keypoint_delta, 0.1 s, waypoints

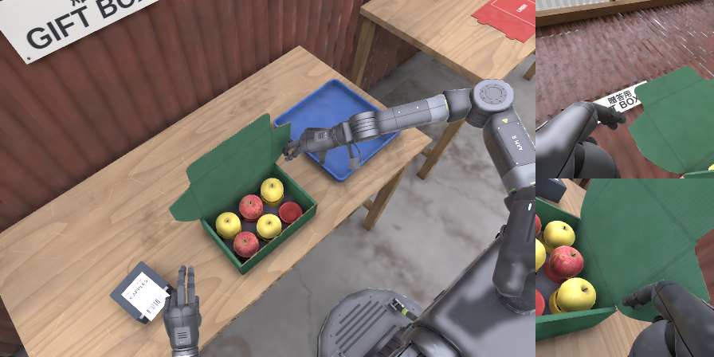R 90 913 611, -23 97 11, -97 -23 6, 96, tips 15 -10 124, 23 99 126, 6 103 125, -10 40 66, -21 39 59. L -209 885 221, -10 37 92, 4 93 -37, 96, tips 15 12 123, 24 -105 124, 6 -106 125, -10 -40 67, -21 -39 60. Camera 1855, -2 86 51, 100 2 0

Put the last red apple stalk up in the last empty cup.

R584501569512500486501505488t499500500i500504498m500500500r500500501l501500499 L500500499t500500500i499500500r500500500l500500500
